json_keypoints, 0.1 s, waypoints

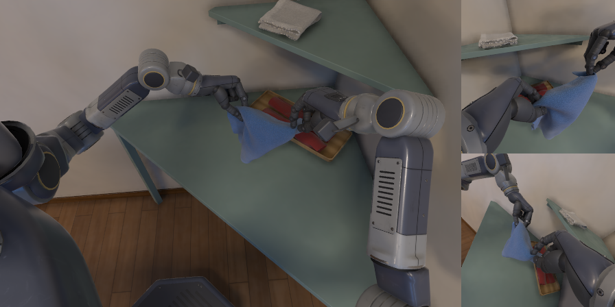R 536 -64 308, -2 27 -96, 45 86 24, 0, tips 15 49 122, 25 62 125, 4 40 121, -10 43 56, -22 42 51. L 528 97 256, 7 -59 -80, -99 8 -14, 0, tips 19 -36 126, 24 -53 126, 8 -48 125, -10 -42 56, -22 -42 51. Base. Camera 144 -233 776, 42 42 -81, 66 -75 -5
{"right": {"points": [538.3, -97.3, 423.1, 531.5, -73.0, 305.3, 540.5, -55.8, 310.0], "thumb": [15.4, 49.2, 122.1], "index": [25.0, 62.3, 125.2], "middle": [4.3, 40.4, 121.2], "ring": [-10.5, 42.7, 55.7], "little": [-22.0, 41.9, 51.0]}, "left": {"points": [519.1, 167.5, 352.2, 517.7, 97.4, 254.3, 537.4, 95.9, 257.1], "thumb": [19.1, -36.2, 125.6], "index": [24.5, -52.6, 126.3], "middle": [7.7, -48.2, 125.5], "ring": [-10.0, -42.5, 56.1], "little": [-21.8, -41.9, 50.8]}, "base": [0.0, 0.0, 0.000]}

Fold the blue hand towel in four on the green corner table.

{"right": {"points": [537.5, -91.9, 416.6, 530.7, -67.5, 298.9, 541.3, -50.5, 303.6], "thumb": [17.7, 64.6, 114.6], "index": [22.5, 51.5, 121.7], "middle": [4.5, 38.4, 120.1], "ring": [-10.7, 42.9, 55.3], "little": [-21.2, 41.2, 52.0]}, "left": {"points": [523.6, 172.3, 367.6, 520.1, 108.5, 265.5, 539.8, 106.0, 268.4], "thumb": [17.3, -61.2, 115.8], "index": [20.8, -39.7, 121.3], "middle": [4.8, -38.8, 119.4], "ring": [-10.1, -42.7, 56.0], "little": [-21.2, -41.2, 51.1]}, "base": [0.5, 0.1, 0.000]}
